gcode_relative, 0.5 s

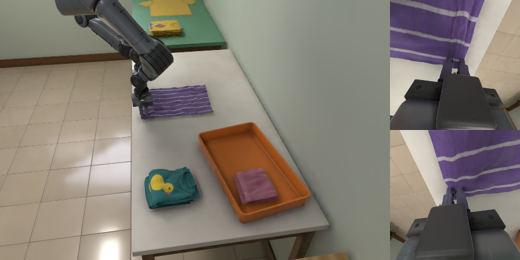R 180 -116 14, 0 0 -100, 100 1 0, 12. L 182 123 14, 0 0 -100, -100 1 0, 18. Base. Camera 229 -1386 933, 12 77 -63, 99 -16 0

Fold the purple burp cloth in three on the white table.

T1 G91 G1 X0.4 Y0.0 Z0.0 A0.0 B0.2 C0.0 S4.0
T2 G91 G1 X0.1 Y-0.1 Z-0.5 A0.0 B0.0 C0.1 S10.5
